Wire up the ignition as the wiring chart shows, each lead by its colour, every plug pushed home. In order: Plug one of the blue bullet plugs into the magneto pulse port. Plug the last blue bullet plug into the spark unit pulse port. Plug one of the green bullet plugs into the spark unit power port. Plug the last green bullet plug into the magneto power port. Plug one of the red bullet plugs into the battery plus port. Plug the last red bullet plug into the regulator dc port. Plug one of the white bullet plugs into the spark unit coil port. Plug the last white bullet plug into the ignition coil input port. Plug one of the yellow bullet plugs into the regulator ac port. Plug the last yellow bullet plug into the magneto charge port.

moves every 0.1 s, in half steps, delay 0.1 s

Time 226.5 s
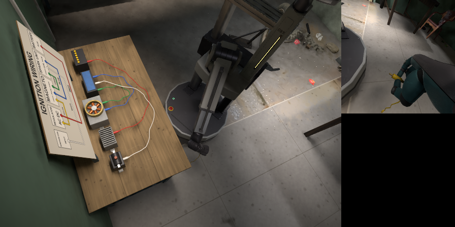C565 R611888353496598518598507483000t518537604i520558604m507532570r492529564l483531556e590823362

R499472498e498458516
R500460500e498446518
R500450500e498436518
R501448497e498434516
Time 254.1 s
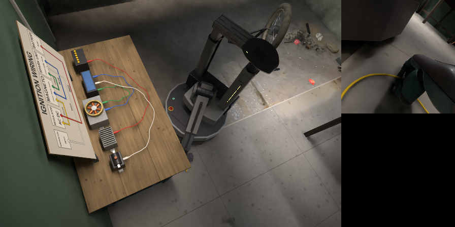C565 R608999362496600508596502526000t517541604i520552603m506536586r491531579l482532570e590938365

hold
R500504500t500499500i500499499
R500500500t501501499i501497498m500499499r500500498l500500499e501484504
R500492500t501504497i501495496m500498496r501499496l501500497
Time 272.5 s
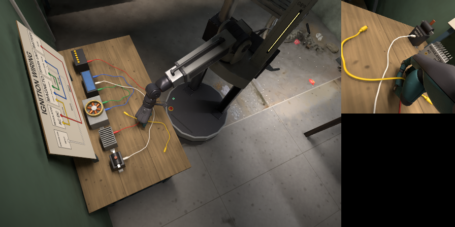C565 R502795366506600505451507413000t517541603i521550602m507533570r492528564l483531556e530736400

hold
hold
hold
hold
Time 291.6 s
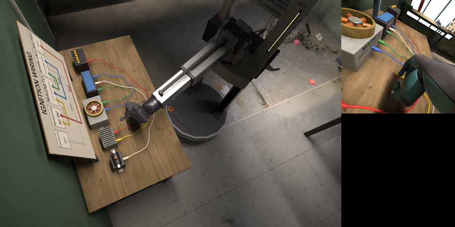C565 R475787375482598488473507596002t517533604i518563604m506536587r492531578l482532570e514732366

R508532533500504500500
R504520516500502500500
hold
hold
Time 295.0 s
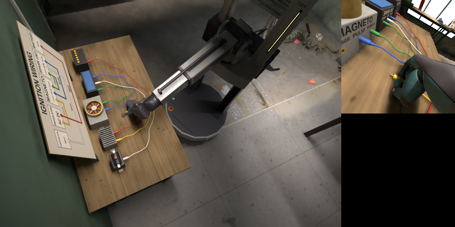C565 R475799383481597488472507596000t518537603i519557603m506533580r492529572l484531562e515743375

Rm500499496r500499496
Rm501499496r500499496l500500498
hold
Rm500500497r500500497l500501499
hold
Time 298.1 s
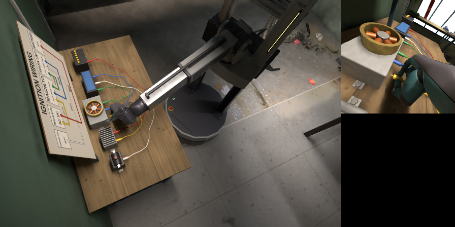C565 R454790372478597488464503593000t517538604i520557603m507533571r493529564l483531556e499738364

R492502495
R493502494
R493502494
hold
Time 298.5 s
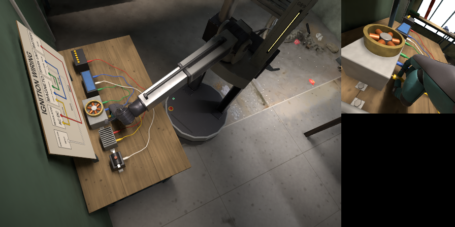C565 R452790371478597488464503593000t517538604i520557603m507533571r493529564l483531556e497738363

hold
hold
R493504494500506500500
R488504492500512500500
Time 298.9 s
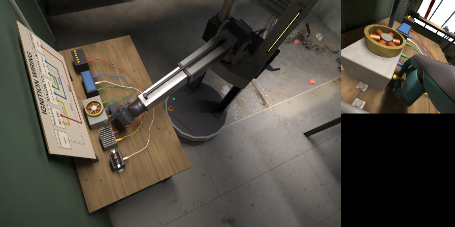C565 R452790371478597488464503593000t517538603i520557603m507533571r493529564l483531556e497738363

R485504489500514500500
R485504489501514502500
R485504489t506517489m500500499
R488504492502504499500
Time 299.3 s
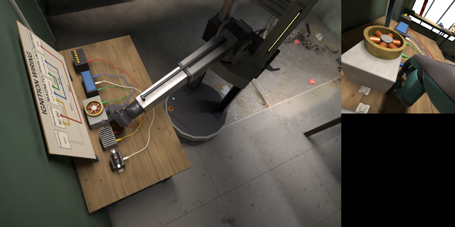C565 R450790370476597490473503596000t515538603i520557603m507533571r493529564l483531556e493738360

R491504493
hold
hold
R496504495500492500500
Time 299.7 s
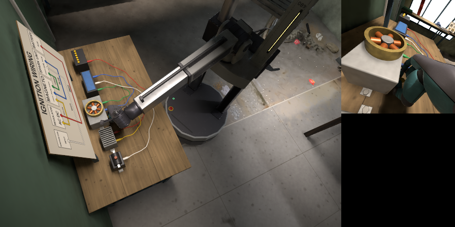C565 R449790370476597491475503597000t515538604i520557603m507533570r493529564l483531556e492738359

R501504497500486500500
R504504500501484497500
R506504500501486497500
hold
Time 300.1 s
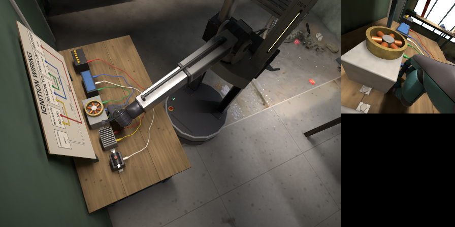C565 R450790370477597489468503595000t517538604i520557603m507533570r493529564l483531556e494738361

hold
Rt504518488i503485490
hold
Rt503514491i502488493
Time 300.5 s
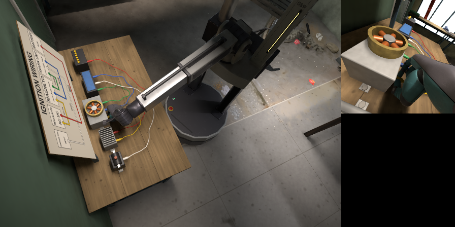C565 R450790370478597488464503593000t518538604i520557603m507533570r493529564l483531556e495738362

R501504497t501505497i501496498r500500499
R499504498t500499500i501500500r500500501
Ri500501500r499500500
Rt500499500r500500499
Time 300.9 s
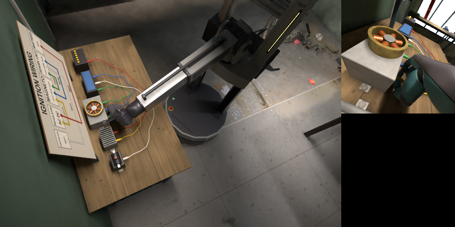C565 R450790370478597488464503593000t518537604i520558604m507533570r493529564l483531556e495738362

Rt500499500i500501500r500500499
Rt500497500i500502500
Rt500495501i499503500
Ri499503500
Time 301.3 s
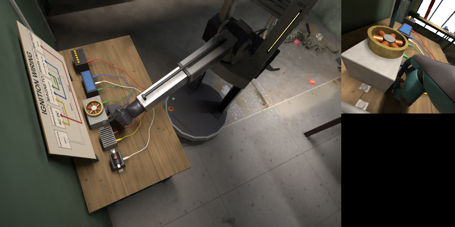C565 R450790370478597488465503593000t518535605i520560604m507533570r493529565l484531556e495738362

R500502496t500499499m500501506r500500503l499500504
R501492497t500498499i499504501m500502509r499501506l499500505
R506482500t500494499i499507501m500502509l499501510
R523464509t499491501i498509501l500501505
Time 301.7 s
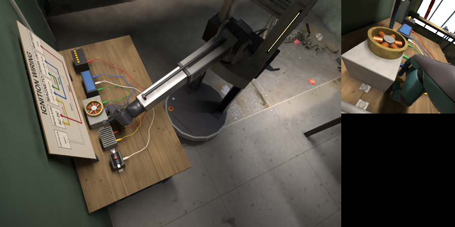C565 R450789370478597488465503593003t518531604i519564604m507533575r492529568l483531559e495737362

R542448516m500501503r499502505l500500506
R557432521t499497500m499501503r499502505l500500505
R563426525i500501500m499501503r500501503
R566422526m500501503r500500502l501501502
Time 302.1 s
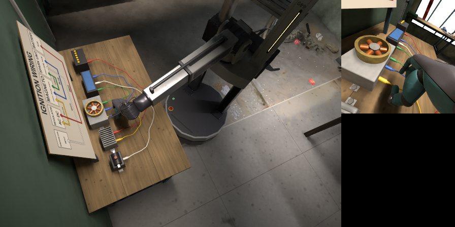C565 R458778373478597488465503593017t517522605i517572605m507535581r491531575l482531567e503728366

R566422526m500501503r500500502l501501502
R565422524
R565424524m500501502l500501502
R557432521m500500502
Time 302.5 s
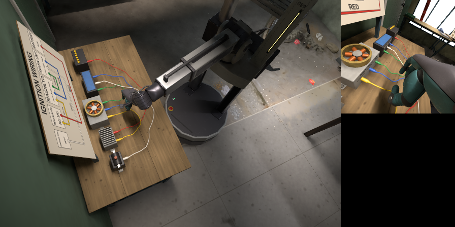C565 R472761380478597488464503593017t517523604i517573605m506536584r491531578l482531569e517713373

R547444516
R527470509
hold
hold
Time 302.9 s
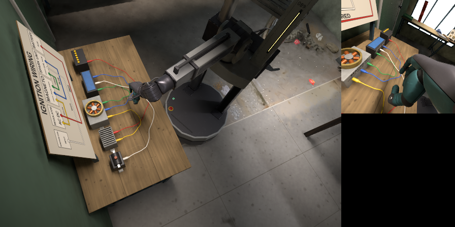C565 R482749384478597488465503593017t517523604i517573605m506536586r491532578l482532570e526703377

hold
R501502497
hold
hold
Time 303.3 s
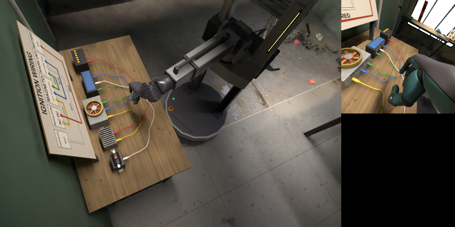C565 R482749384478597488465503593017t517523604i517573605m506536586r491532578l482532570e526703377

hold
hold
hold
hold
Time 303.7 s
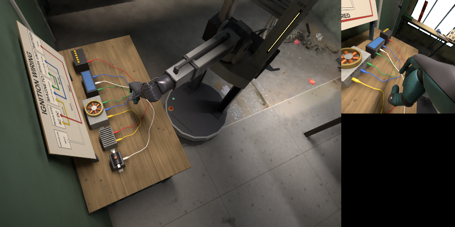C565 R482749384478597488465503593017t517523604i517573605m506536586r491532578l482532570e526703377

hold
hold
hold
hold
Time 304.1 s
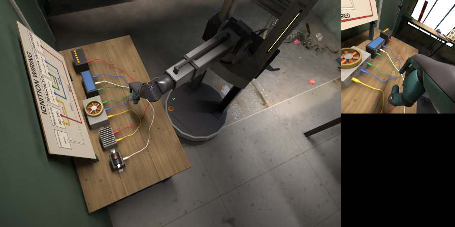C565 R482749384478597488465503593017t517523604i517573605m506536586r491532578l482532570e526703377

done
